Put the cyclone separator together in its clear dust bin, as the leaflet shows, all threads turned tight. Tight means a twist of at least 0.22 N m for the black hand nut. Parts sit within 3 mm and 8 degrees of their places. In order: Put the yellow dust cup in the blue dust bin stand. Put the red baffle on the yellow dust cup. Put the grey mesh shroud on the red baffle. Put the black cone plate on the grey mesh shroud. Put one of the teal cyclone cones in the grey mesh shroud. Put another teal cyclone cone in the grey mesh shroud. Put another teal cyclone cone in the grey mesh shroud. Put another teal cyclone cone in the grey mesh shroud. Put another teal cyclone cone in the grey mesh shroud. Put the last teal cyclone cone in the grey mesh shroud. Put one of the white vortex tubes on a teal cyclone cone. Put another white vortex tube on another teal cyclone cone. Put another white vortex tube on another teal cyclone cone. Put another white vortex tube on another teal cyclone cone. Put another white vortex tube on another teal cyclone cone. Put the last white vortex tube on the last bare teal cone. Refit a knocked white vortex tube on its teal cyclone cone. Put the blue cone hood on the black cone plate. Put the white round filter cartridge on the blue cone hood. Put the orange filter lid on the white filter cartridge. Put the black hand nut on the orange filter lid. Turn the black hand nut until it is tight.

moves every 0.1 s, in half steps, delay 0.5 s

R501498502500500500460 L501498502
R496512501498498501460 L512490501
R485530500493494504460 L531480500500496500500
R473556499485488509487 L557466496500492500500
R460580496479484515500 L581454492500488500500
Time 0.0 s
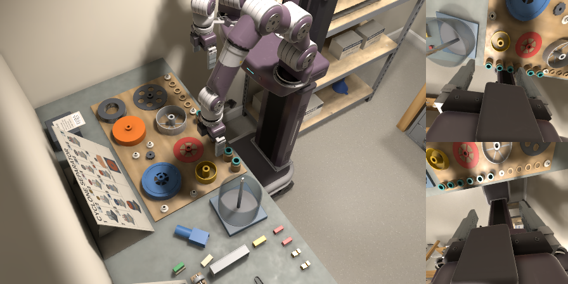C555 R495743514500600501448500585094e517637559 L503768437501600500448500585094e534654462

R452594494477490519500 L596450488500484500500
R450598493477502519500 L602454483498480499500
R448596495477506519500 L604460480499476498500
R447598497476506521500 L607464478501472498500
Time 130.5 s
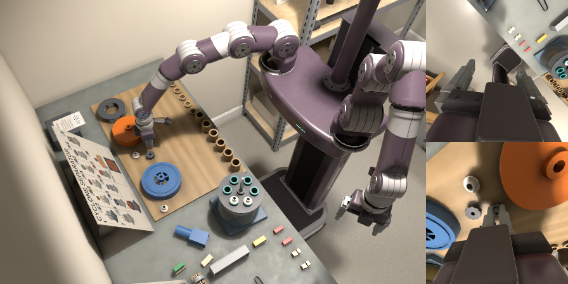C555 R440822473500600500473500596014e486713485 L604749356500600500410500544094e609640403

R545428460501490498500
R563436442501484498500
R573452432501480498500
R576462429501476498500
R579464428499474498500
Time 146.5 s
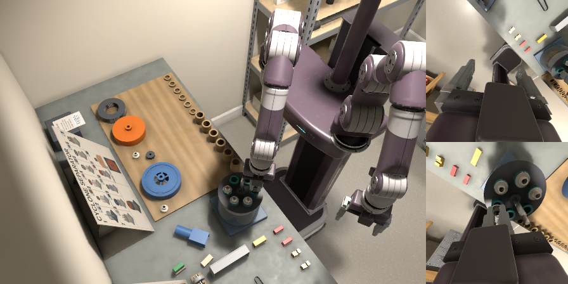C555 R538780401500600500402500521014e548669445 L604749356500600500410500544094e608640403

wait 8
R502510501
R502520501500502500500
R502522501
R499520502500500500500
hold
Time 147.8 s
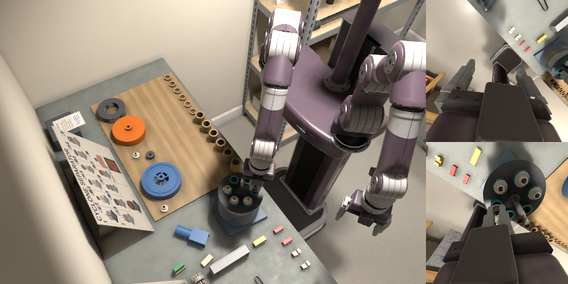C555 R538780401500600500402500521014e548669445 L604749356500600500410500544094e608640403

R501504504
hold
hold
hold
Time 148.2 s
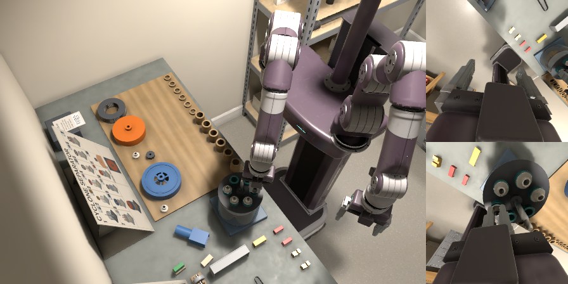C555 R538783401500600500402500521014e548671444 L604749356500600500410500544094e608640403

hold
R499500502500500500510
hold
hold
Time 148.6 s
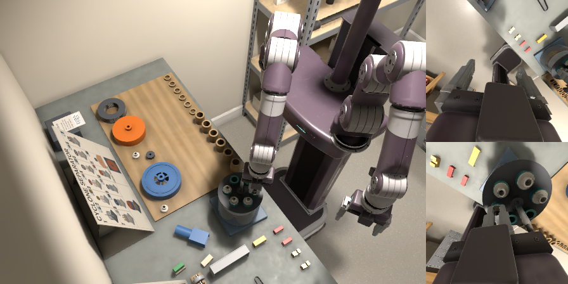C555 R538785401500600500402500521014e548672443 L604749356500600500410500544094e608640403

hold
R501486502
R501466502
R501440502
R499412502500498500500
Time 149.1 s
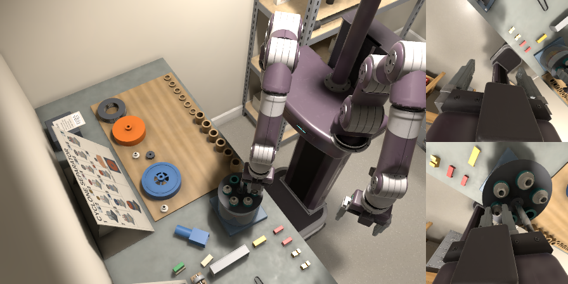C555 R538785401500600500402500521024e548673443 L604749356500600500410500544094e608640403

R491398496500500500500
R475398483498504501500
R456422472496508501503
R435456464493514502500
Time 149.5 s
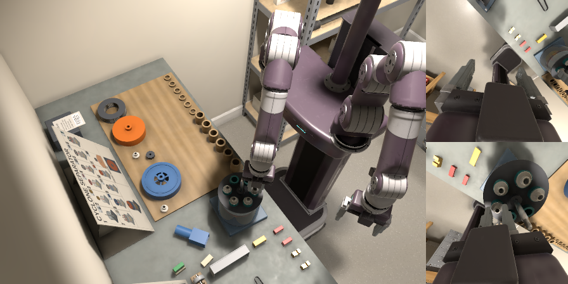C555 R538781401500600500402500521024e548670444 L604749356500600500410500544094e608640403

R417496470491518502500
R407530484491520504500
R407552501488520505500
R412562512488520505500
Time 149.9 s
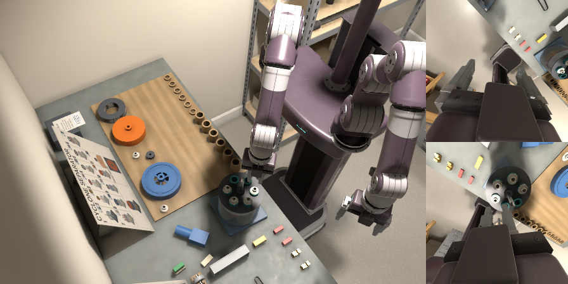C555 R535760398499600498403500523024e549660451 L604749356500600500410500544094e608640403

R414566519488520505500
R414568519490520508500
R414570519490520508500
R417568518490520508500
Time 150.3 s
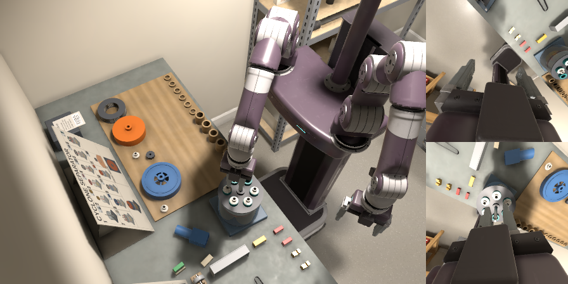C555 R517762392497600493406500535027e541663450 L604749356500600500410500544094e609640403

R416568520490518508500
R414568519489518510500
R414568519489518510500
R414568519489518510500
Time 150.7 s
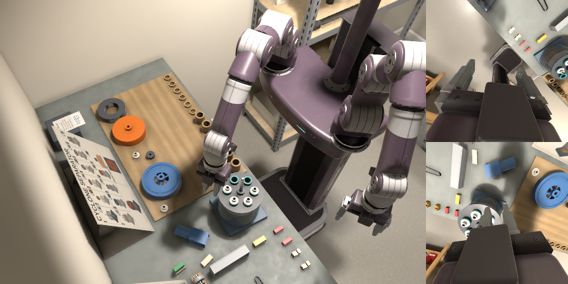C555 R499776395493599487412500548027e531671449 L604749356500600500410500544094e609640403

R416568520489516510500
R421564519489514510500
R433552518492512508500
R453534513495510505500
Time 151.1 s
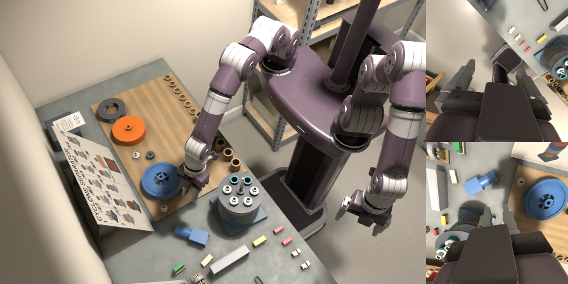C555 R481791398486597481419500559027e520683448 L604749356500600500410500544094e609640403

R473518508497506505500
R488508505
R497502503
hold
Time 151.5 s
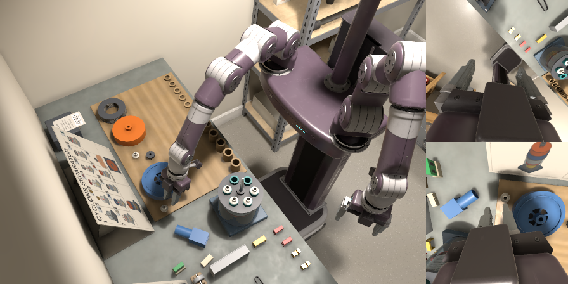C555 R464805402479595477427500568027e511698450 L604749356500600500410500544094e609640403

hold
R496516499
R493534496
R489544493
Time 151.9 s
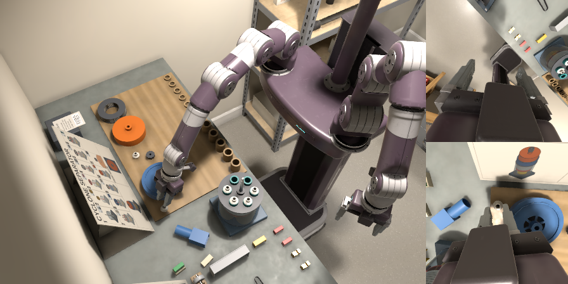C555 R459809403476594476429500570027e508704451 L604749356500600500410500544094e609640403

R489542493
R491534496
R494520498
R498508499
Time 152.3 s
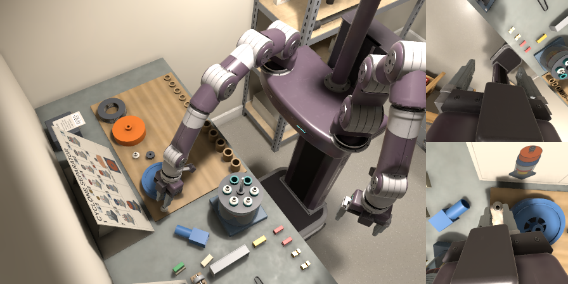C555 R459812402476594476429500570027e508706451 L604749356500600500410500544094e609640403

hold
hold
R501498502500500500473
hold
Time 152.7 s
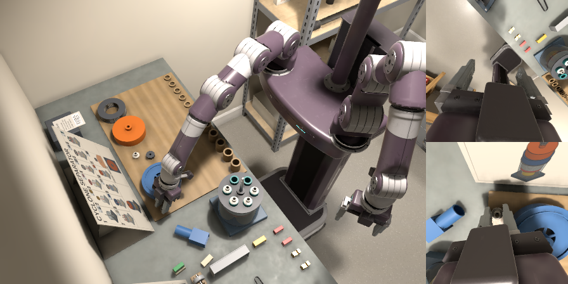C555 R457820401476594476429500570027e507717451 L604749356500600500410500544094e609640403

hold
hold
R501494502
R503480503
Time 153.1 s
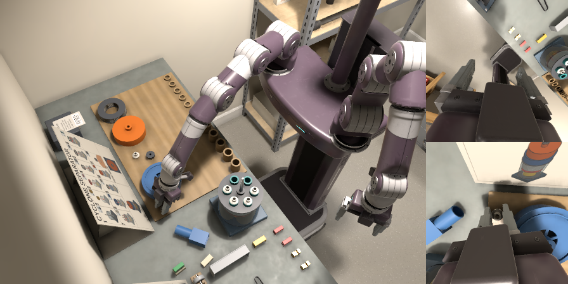C555 R457821400476594476429500570024e507719451 L604749356500600500410500544094e609640403

R510460503
R535442507500498500500
R563430510501494498500
R581426513501490498500
R587430514501488498500
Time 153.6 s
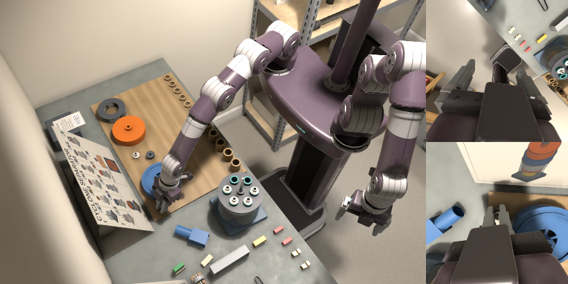C555 R457820400476594476429500570014e507719451 L604749356500600500410500544094e609640403

R589434515502486499500
R592432513502484499500
R590432513501484498500
R590434513501484498500
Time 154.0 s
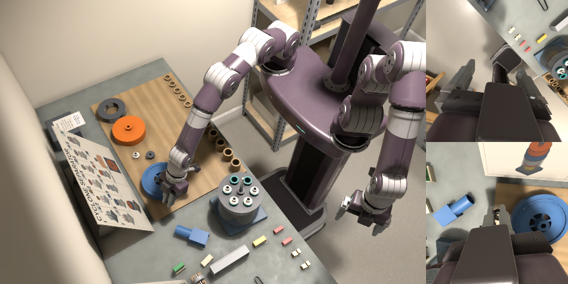C555 R468806402476594474426500568014e512698450 L604749356500600500410500544094e609640403

R593434514501484498500
R595436515502482499500
R597444515502480499500
R597456515501480498500
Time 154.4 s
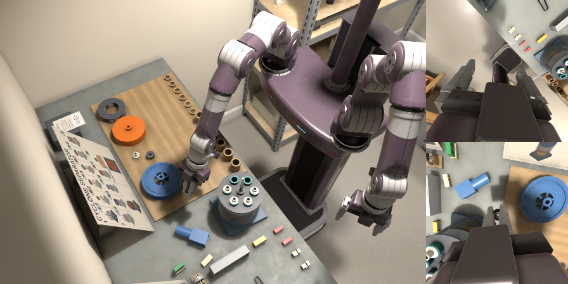C555 R484793404478594472420499560014e520683451 L604749356500600500410500544094e609640403

R586476512501482498500
R566498509501486498500
R542514505501492498500
R520520501
